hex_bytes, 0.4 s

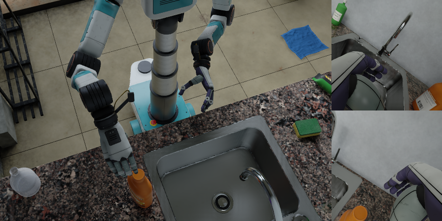R -81 990 374, 18 98 -12, 33 -18 -93, 62, tips 15 9 122, 21 86 123, 4 86 123, -12 87 120, -28 88 105. L 130 1162 678, -62 27 -74, -77 -3 64, 87, tips 15 4 122, 21 -98 121, 4 -99 123, -12 -100 120, -28 -98 100. Camera 2249, 2 88 48, 100 -2 0

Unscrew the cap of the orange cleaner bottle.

89982EAC69EE6D272854F80080080080080080080080080080080080080080080064D8C48CC7968128870EF800800800800800800800800800800800800800800800
